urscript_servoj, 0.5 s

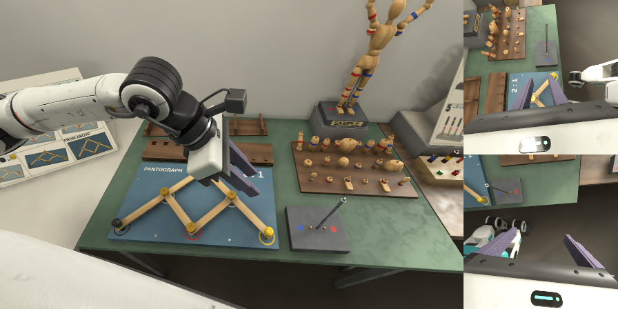R joints 101 85 -70 132 -67 112 -128, 280 -342 300, 0 0 -100, 0 -100 0, 128. L joints 71 48 -68 132 -99 72 9, 370 44 214, 17 -51 -84, -95 -31 0, 40. Torso joints 339. Base. Head 16 50. Camera 144 21 564, 62 18 -76, 28 -96 0
servoj([1.7607, 1.4758, -1.2170, 2.3029, -1.1742, 1.9522, -2.2336]) # right
rq_move(0) # right
servoj([1.2426, 0.8459, -1.1848, 2.3057, -1.7286, 1.2497, 0.1568]) # left
rq_move(176) # left
set_torso([0.339])
set_base([0.000, 0.000, 0.0000])
set_head([0.2809, 0.8684])

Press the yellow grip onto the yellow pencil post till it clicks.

halt
